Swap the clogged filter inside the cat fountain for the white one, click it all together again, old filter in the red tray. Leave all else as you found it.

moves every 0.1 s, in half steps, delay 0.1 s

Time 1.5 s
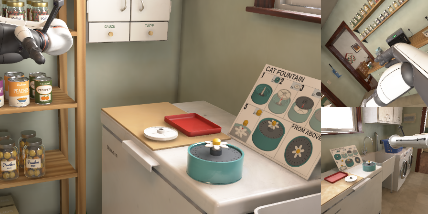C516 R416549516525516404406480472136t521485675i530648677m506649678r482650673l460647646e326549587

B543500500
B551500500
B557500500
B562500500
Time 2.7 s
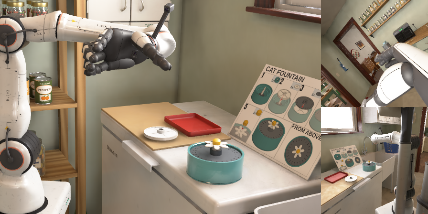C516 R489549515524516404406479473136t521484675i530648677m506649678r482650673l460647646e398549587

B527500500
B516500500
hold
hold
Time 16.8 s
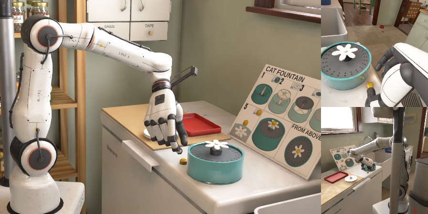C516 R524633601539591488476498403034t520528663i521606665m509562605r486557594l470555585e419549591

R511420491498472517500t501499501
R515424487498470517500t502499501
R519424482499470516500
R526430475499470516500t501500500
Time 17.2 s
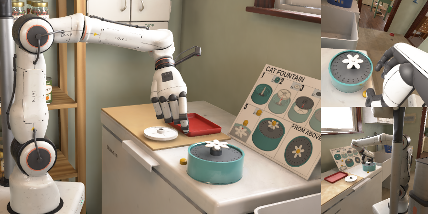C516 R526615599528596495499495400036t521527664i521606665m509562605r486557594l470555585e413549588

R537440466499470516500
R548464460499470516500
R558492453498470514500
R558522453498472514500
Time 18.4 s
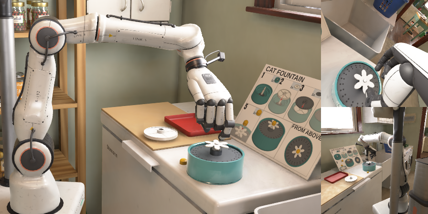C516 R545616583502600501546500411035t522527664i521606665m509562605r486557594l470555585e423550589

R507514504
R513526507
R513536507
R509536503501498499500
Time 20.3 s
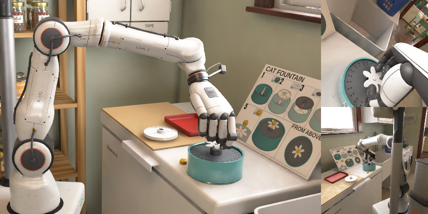C516 R548626585502600501546500411024t523534655i524598657m509562604r486557593l470555584e426550590

Rt501510497m500500495r500500496l501501496
Rm500500495r500500496l501501496
Rr500501496
Rm500500496r500501496l501501497
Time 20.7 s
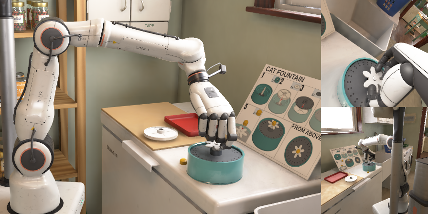C516 R548626585502600501546500411024t523534655i524597656m509561597r486557587l470556579e426550590

Rm500500496r500501496l500501497
R500496497
R500492497m500501496r500501496l500501497
R500488497
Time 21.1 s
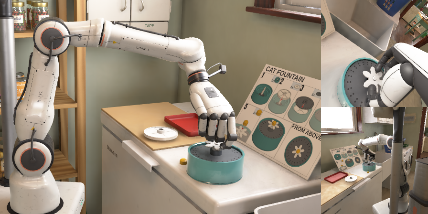C516 R548626585502600501546500411024t523534656i524597657m509561593r486557583l470558575e426550590

R499482499
R500478500i501492497m500502498r499502498l500501498
R500488500
R500494500
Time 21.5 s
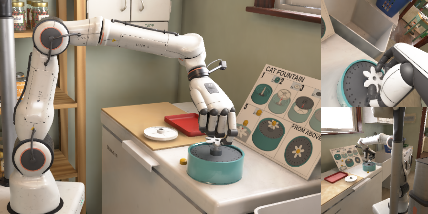C516 R548623585502600501546500411024t523535655i524598657m509563590r486559580l469559573e426550590

R499492499r500502499
R499490499
R499492499
R500496500
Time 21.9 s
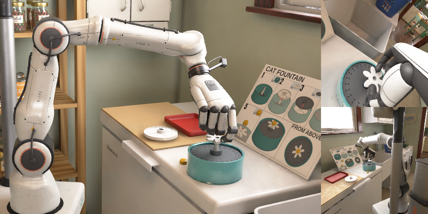C516 R548621585502600501546500411024t523535655i524598657m509564589r486561579l469559572e426550590

hold
hold
hold
R507486498500502500500
R523472496500504500500
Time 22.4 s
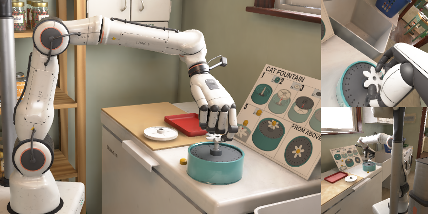C516 R548620585502600501546500411024t523535655i524598657m509564589r486561579l469559572e426550590

R555476491500506500500
R583494487500508500500
R599514485500510500500
R600528484500510500500
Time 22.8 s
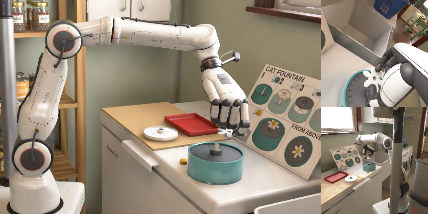C516 R559616583502600501542500409024t523535655i524598657m509564589r486561579l469559572e437553592

R594542484500508500500
R590552485500510497500
R579568486500510497500
R563580491500510497500
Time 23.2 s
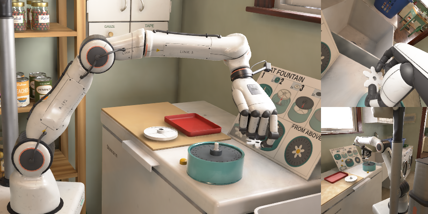C516 R580623580501600501536500407024t523535655i524598657m509564589r486561579l469559572e460564594

R538582494
R515578498498504496500
R501560499
R499538501
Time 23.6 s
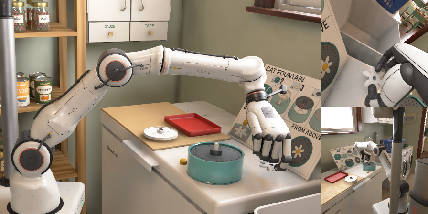C516 R589640578501600500530500405024t523535655i524598657m509564589r486561579l469559572e471572595

R497518500t501506500i501495500m500499504r500499502l501499502
R497508500t499498505i499502505m500497510r500497509l501498507
R499504499t501494507i498507508m500500511r500497508l501497511
R500506497t500492506i498509507m500500509r500498511
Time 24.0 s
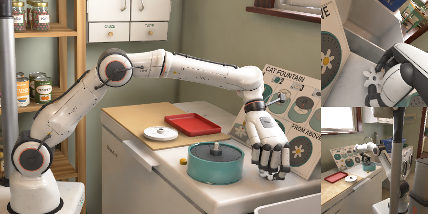C516 R589645578502600500530499405023t522536657i524598658m509562593r486559582l469558574e470572595

Rt499492504i498508505m500500508l500499506
R501502499t497494502i500503501m500499505r500499504
R500498500t496498501i500501500r500500502
R499498499i500499500
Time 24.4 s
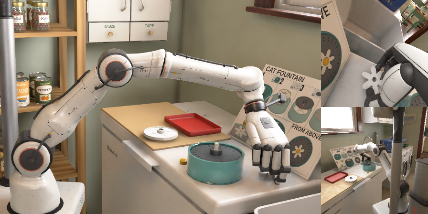C516 R589646578502600500530499405037t522526663i521607666m509562605r486557593l469556584e471572595

R499496499t501501500i500499500
hold
hold
hold
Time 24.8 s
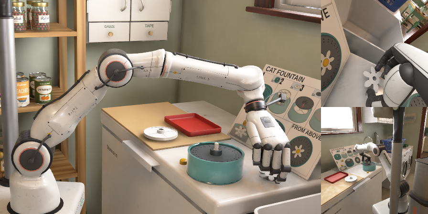C516 R589645578502600500530499405036t521526664i521606666m509562605r486557594l469556584e471572595

R499484499
R496466499501500499500
R482448502504500493500
R462442503504502487500t501503495i501497495
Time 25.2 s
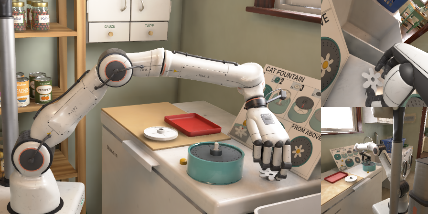C516 R589641578503600500530500405036t521527664i521606666m509562605r486557594l469556584e470572595

R439438504504502481500t502505491i502495491
R420444507505502480500t502505492
R408454508508502480500t501504496i501496496
R407460506508504480500t501503499i501496499
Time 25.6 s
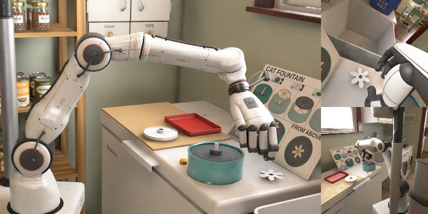C516 R578629579516599504529499404029t523531656i523601657m509562605r486557594l469556584e452559593

R405466508506504481500
R401472509506504481500t500502500i500498500
R401482509506504481500t500498502
R408492510505502483500t500501500
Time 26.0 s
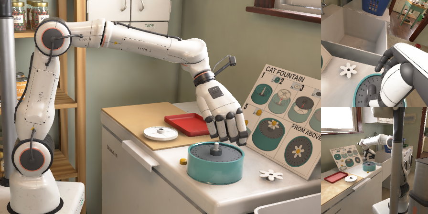C516 R559621581532594508527499404024t524534655i524598657m509562605r486557594l469556584e424550589

R435510508504502487500
R465524505504502493500
R486522503
hold
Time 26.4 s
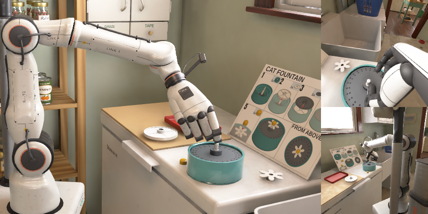C516 R545621583543590511525500403023t524535655i524597657m509562605r486557594l469556584e405549585

hold
R501502499
hold
hold
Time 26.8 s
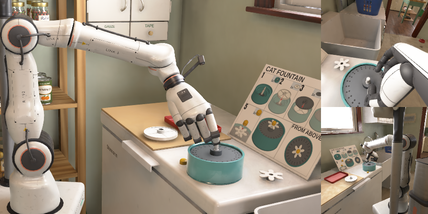C516 R544622584542590511525500403023t524535655i524597657m509562605r486557594l469556584e405549585

R510512501
R521524503
R524536503
R517536502
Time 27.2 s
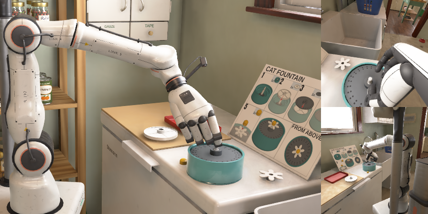C516 R547625584542590511525500403023t524535655i524597657m509562605r486557594l469556584e408549586

R507534501
R500526500t500503500i500497500
R500518500t501509500i501491500
R500508500t501512500i502488500
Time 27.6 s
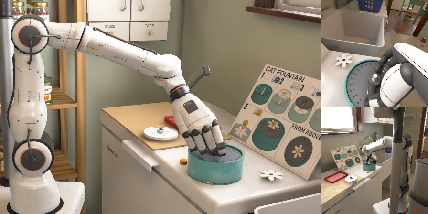C516 R549631584542590511525500403022t524536655i524597657m509562605r486557594l469556584e412549587

Rt500498500i502488500
Rt500499498i500499498
Rt500504497i500497496m500500496r500500496l501500497
R500504500t501511496i501496495l501501496
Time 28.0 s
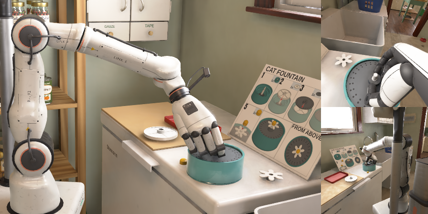C516 R549632584542590511525500403018t524536655i525589658m509562605r486557594l469556584e412549587

R500500500t501509497m500500495r500500496
R499486499t501510497i501491497m500500495r500500496l501501496
R499468499t501509498r500500496
R499456499m500500496r500501496l501501497
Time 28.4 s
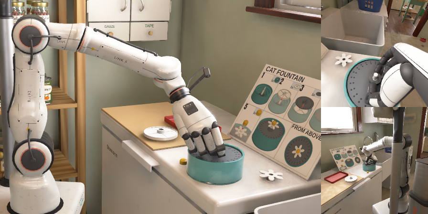C516 R549631584542590511525500403015t524539654i525590656m509562599r486557589l470557580e412549587

R501452501m500500496r500501496l500501497
R503450511
R507450528m500500496r499501496l500501497
R515462557500502500500m500500496l500501497
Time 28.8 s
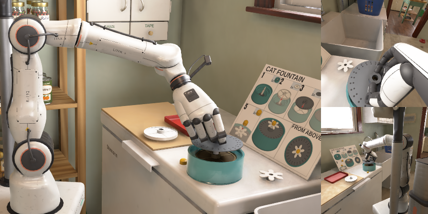C516 R549621585542590511525500403015t524540654i525590656m509562594r486558584l470558576e410549586

R521478583500504500500
R526496595m500501497r500502498l500501498
R528510597500502500500
R526524595500502500500
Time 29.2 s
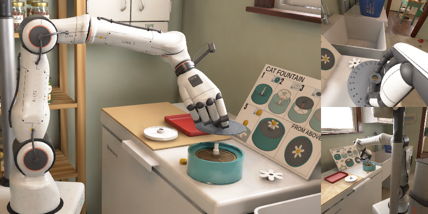C516 R553615601542590509523500403015t524540654i525590656m509562590r486559581l469559573e418549589

R525536594501502499500m500501500r499502499
R521550583501502499500
R518564572
R513578548503500500500
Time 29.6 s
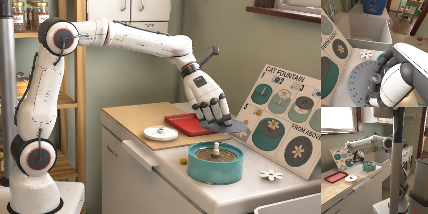C516 R559622621543590508520499402016t524540654i525590656m509564589r485561580l469560572e431552598

R506584522503500500500
R502582507
R499572501
R497554497
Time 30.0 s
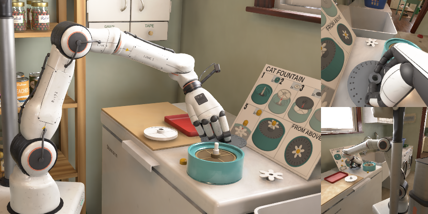C516 R561639628543590508519499402016t524540654i525590656m509564589r485561579l469560572e438555603

R497536497t501507498i501494498
R499518499500500500500t500502499i500498499
R499508499t500499500i500501500
R499506499t500498500i500501500
